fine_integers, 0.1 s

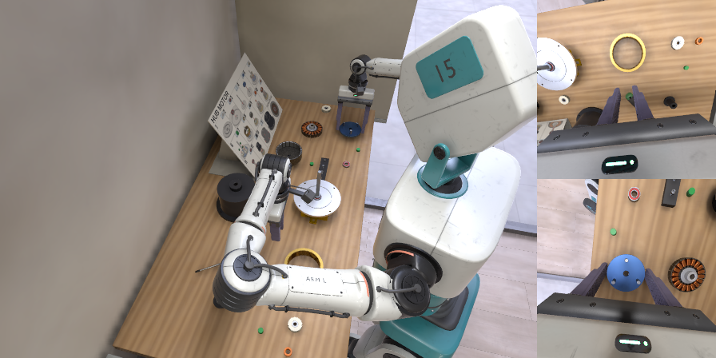R 472 -485 36, -8 19 -98, 94 35 0, 88. L 395 150 161, 0 0 -100, -35 94 0, 28. Base. Camera 54 625 1052, 40 -52 -75, -82 -57 -4
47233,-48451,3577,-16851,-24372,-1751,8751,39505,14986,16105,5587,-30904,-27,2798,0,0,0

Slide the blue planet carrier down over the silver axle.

46821,-46430,7178,-16632,-24511,-1728,7745,39477,15020,16116,5590,-30903,-11,2798,-8,2,0
